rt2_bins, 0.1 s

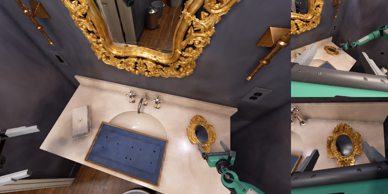R 490 -571 153, 82 -5 -57, -6 -100 0, 110. L 480 63 594, 17 -96 -22, -97 -20 13, 110. Camera 381 -262 947, 50 1 -86, -12 -99 -8

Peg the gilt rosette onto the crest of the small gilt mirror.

1 128 128 128 128 128 128 0 128 128 128 128 128 128 0
